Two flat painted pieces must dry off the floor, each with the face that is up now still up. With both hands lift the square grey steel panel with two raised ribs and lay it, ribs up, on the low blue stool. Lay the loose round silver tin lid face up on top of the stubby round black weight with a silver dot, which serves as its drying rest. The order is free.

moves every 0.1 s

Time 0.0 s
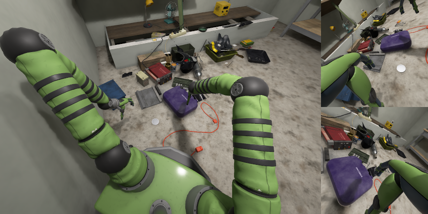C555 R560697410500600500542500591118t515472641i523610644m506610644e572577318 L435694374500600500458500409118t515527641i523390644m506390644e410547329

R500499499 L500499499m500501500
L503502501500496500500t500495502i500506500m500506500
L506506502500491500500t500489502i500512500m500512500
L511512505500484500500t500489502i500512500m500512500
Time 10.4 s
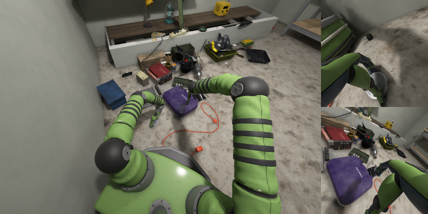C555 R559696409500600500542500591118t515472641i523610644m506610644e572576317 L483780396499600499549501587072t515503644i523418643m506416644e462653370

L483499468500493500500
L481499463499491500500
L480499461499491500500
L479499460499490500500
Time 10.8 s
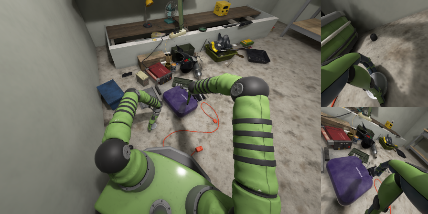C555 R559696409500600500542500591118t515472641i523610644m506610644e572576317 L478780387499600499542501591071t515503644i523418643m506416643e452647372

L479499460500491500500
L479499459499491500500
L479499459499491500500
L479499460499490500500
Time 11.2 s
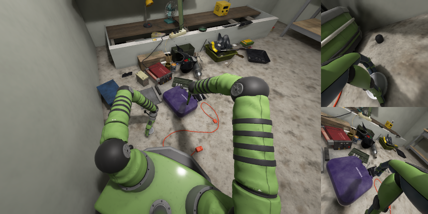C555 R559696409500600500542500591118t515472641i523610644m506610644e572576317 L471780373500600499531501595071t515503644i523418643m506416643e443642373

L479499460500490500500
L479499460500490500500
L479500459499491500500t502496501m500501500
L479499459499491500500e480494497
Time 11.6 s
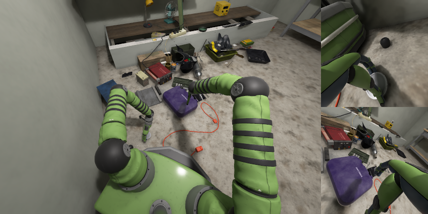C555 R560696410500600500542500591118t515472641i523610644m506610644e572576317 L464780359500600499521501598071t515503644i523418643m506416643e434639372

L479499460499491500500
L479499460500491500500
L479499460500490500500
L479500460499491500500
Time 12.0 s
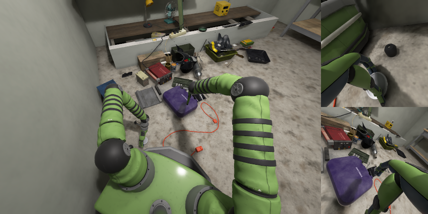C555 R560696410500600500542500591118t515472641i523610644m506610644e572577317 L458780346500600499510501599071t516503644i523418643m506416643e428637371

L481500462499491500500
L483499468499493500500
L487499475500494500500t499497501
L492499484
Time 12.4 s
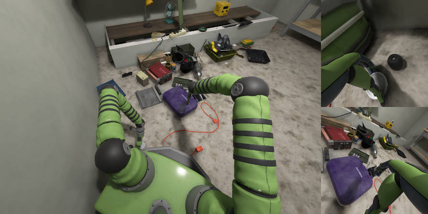C555 R560696410500600500542500591118t515472641i523610644m506610644e572577317 L452780335500600499501501600071t516503644i523418643m506416643e422636369

hold
L499500497
hold
hold
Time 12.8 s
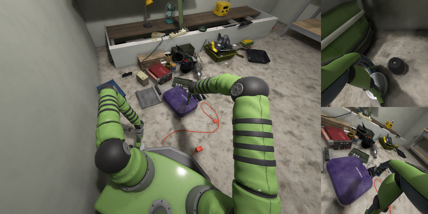C555 R560696410500600500542500591118t515472641i523610644m506610644e572577317 L451780334500600499500501600071t515503644i523418643m506416643e421636369

hold
L496500500
L491500499
L487500499
L486499499499500500500
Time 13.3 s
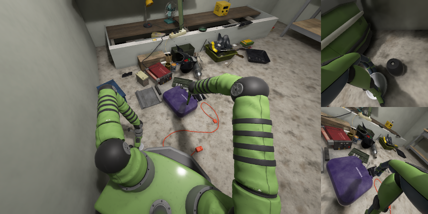C555 R560696410500600500542500591118t515472641i523610644m506610644e572577317 L449780333500600499500501600071t514503644i523418643m506416643e420636369

L490498501495500500500
L494497503490500500500
L498495506484500500500
L500494507481500500500
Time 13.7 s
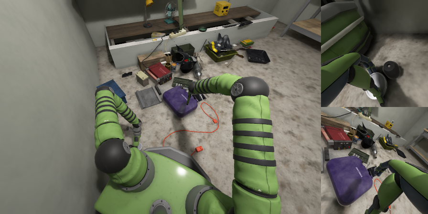C555 R560696410500600500542500591118t515472641i523610644m506610644e572577318 L446779334500600490500510600071t514503644i523418643m506416643e416638367

L500493507480501501500
L500493507480503501500t502497501i499502501
L500494507482506501500
L500495507483508501500
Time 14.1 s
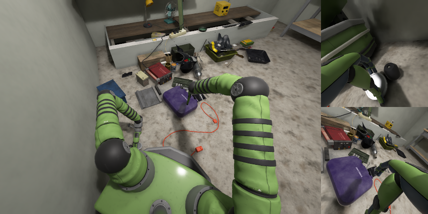C555 R560696410500600500542500591118t515472641i523610644m506610644e572577317 L446776335499595469503531595070t515502645i523419644m506416643e417645365

L500496506485510501500
L500496506486511502500t501497501
L500497505488514502500m500502501
L500497505490516502500m500502500
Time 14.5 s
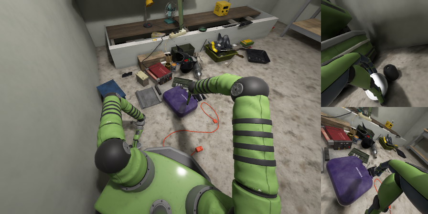C555 R560696410500600500542500591118t515472641i523610644m506610644e572577317 L446775336493589455513546588069t516502645i523419644m506417643e425651366

L499498503493519502500
L499499502496521501500
L499500501499523501500t499497500m500501500
L499500500500524501500
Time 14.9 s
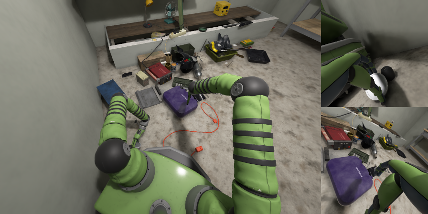C555 R560696410500600500542500591118t515472641i523610644m506610644e572577317 L444774337484586452529551581068t517501645i523419644m506417643e434653368

L499500500500525501500i500502499
L499499501500525500500m500502500
L499499501500525500500
L499499501500525500500
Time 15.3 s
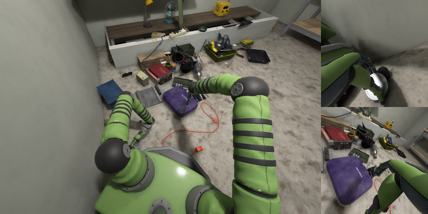C555 R560696410500600500542500591118t515472641i523610644m506610644e572577317 L443775338470586459552551568067t516500645i523419643m506417644e445652370

L498499501500523501500
L499499501500521501500
L499500501500516500500
L499500501500512500500
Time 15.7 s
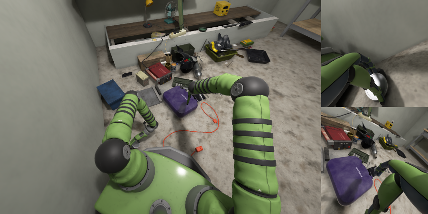C555 R559696410500600500542500591118t515472641i523610644m506610644e572577317 L442774338461586467566551555067t516500645i523420643m506417644e454652371

L499500501500508500500
Lt499497501
hold
hold
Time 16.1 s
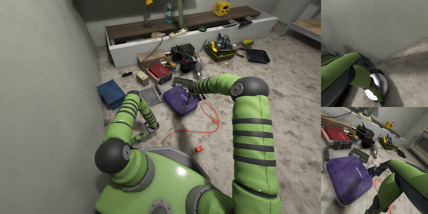C555 R559696410500600500542500591118t515472641i523610644m506610644e572577317 L442775339458586470571551549067t515500645i523420643m506417644e456651371

L500499499t499498500i500501500
Lt500499500m500501500
Lt500501500i500499500m500499500
Li500498500m500498500
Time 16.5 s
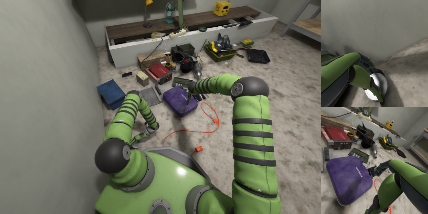C555 R559696410500600500542500591118t515472641i523610644m506610644e572577317 L442774339458586470571551549067t515501645i523419643m506417644e456651371

Lt500502500i500497500m500498500
Lm500498500
Lt500503499i500498500m500498500
L499499499t500505499i500497500m500498500
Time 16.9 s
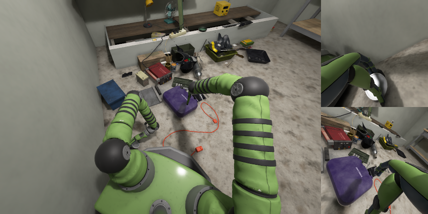C555 R559696410500600500542500591118t515472641i523610644m506610644e572577317 L442774339458586470571551549072t515502645i523416643m506414644e456651371

L498498498t500506498i500498500
L497498497t500509498i500495500m500496500
L496498497t500508497
L495498497t499507498
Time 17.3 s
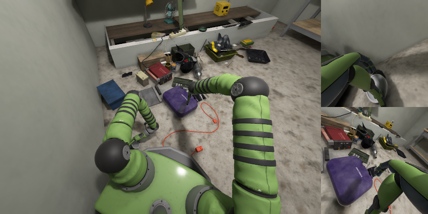C555 R559696410500600500542500591118t515472641i523610644m506610644e572577317 L441774338458586470571551549083t516509643i523411643m506410644e456651371

L495498497
L496498498
L497499498
Lt499500500
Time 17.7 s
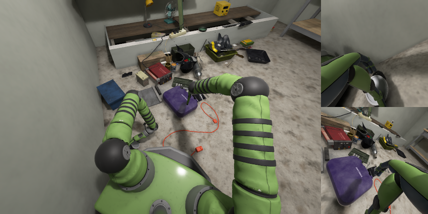C555 R560696410500600500542500591118t515472641i523610644m506610644e572577317 L440774337458586470571551549087t515513642i523411643m506410644e455650371

L499497499t500498500
L501486500
L503473502500499501500t500497500
L505462504502496502500t500498500
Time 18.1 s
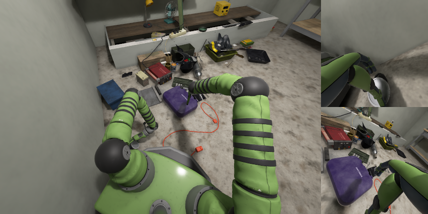C555 R559696410500600500542500591118t515472641i523610644m506610644e572577317 L440769337458586470570551549083t515508643i523411643m506410644e454647372

L505461505503491504500t500502500i500496500m500497500
L504472505505485506500t500507502i500491500m500492500
L502486504506481508500t500509500i500490500m500490500
L501497504506478509500t500508499
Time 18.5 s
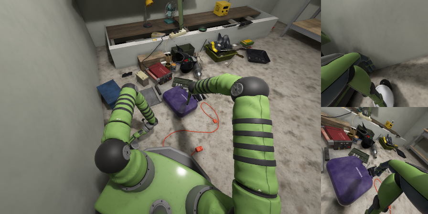C555 R559696410500600500542500591118t515472641i523610644m506610644e572577317 L441761339457585468558552563099t515515644i523401644m506401644e451639374

L501501504507477509500t500506498
L500503504507477509500
L500503503507477509500
L500503503507477509500t500501499
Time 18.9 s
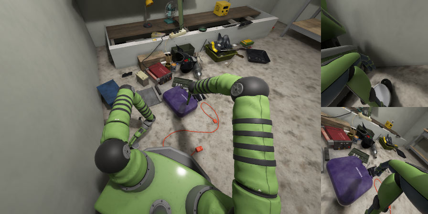C555 R560696410500600500542500591118t515472641i523610644m506610644e572577317 L441761340457583464534552579104t515519643i523400644m506399644e446641374

L500503503508477509500
L500503504508477509500
L500503504508477510500
L501502504507477509500
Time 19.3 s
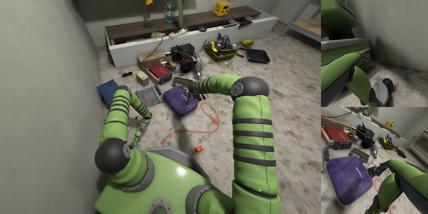C555 R560696410500600500542500591118t515472641i523610644m506610644e572577317 L441763341458582460506547588104t515519643i523400643m506399644e441643373

L500503504507477509500
L500502504507477509500
L500503504508477509500e474502494
L500502504508478509500e469503492
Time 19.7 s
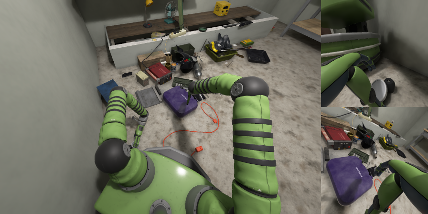C555 R560696409500600500542500591118t515472641i523610644m506610644e572577317 L442764342461581456478538590104t515519643i523400643m506399644e434643371

L500503503508477509500e468503491
L500502503507477509500e466503489
L500503503507477509500e466503488
L499502503507477509500e462504485
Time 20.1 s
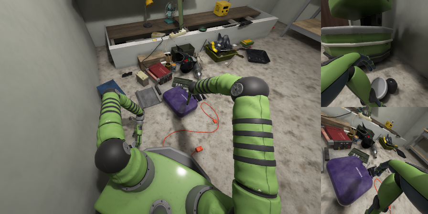C555 R560697409500600500542500591118t515472641i523610644m506610644e572577317 L442765343464580453452528584104t515519643i523400643m506399644e423644368

L499504503508478509500e464503485
L497513499506482507500
L496522496504488505500
L496521494502493503500
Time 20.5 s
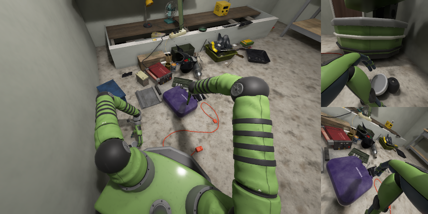C555 R560696410500600500542500591118t515472641i523610644m506610644e572577317 L441770342467581451435518574104t515519643i523400643m506399644e414646364

hold
L499504498501499500500
hold
hold
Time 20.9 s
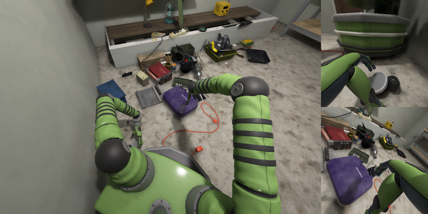C555 R560696410500600500542500591118t515472641i523610644m506610644e572576317 L441772342467581451434518573104t515519643i523400643m506399644e414649363

hold
L497506494500499500500
L495512489500498500500
L494515487
L495513489500498500500
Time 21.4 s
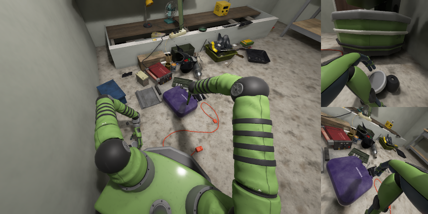C555 R560696410500600500542500591118t515472641i523610644m506610644e572576317 L440775339468581451433518572104t515519643i523400643m506399644e413651361

L497509492
L498506494
L499503497501499500500
hold
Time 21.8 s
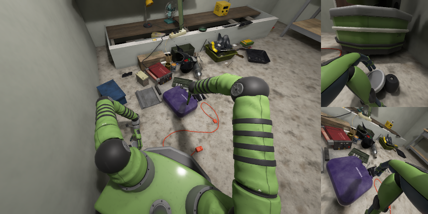C555 R560696410500600500542500591118t515472641i523610644m506610644e572576317 L439777337468581450432517571105t515519643i523400643m506399644e412653360

L499501498500499500500
hold
hold
Lt500495501i500506500m500505500
hold
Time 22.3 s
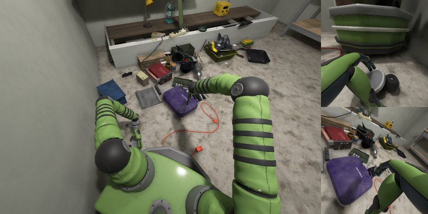C555 R560696410500600500542500591118t515472641i523610644m506610644e572577318 L439777337468581451432516571103t515519643i523401643m506400644e412653360

Li500506500m500505500
Lt500496502i500506500m500505500
Li500506500m500505500
Lt500498501i500505500m500505500
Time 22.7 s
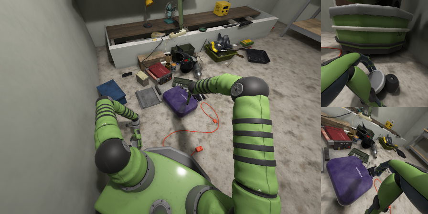C555 R560696410500600500542500591118t515472641i523610644m506610644e572577318 L439777337468581451432516571095t515519644i523410643m506408644e412652360

Lt500501499i500505500m500505500
Li500505500m500505500
Li500505500m500505500
Li500505501m500505500
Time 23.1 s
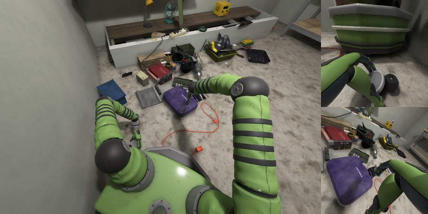C555 R560696410500600500542500591118t515472641i523610644m506610644e572577317 L439778337468581450432517571090t515520643i523416643m506414644e412653360

Li500505500m500505500
Li500505500m500505500
Li500505500m500505500
Li500505500m500505500
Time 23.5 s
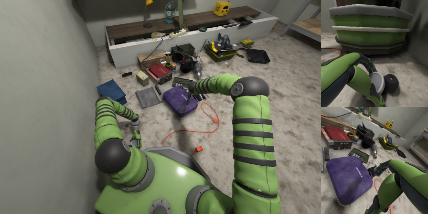C555 R560696410500600500542500591118t515472641i523610644m506610644e572576317 L439778337469581450432517571084t515520643i523421644m506419644e412653360

Li500505500m500505500
Lt500498502i500501500m501500500
Lt500489503i500501499m500500499
Lt500485504i500503499m500501499
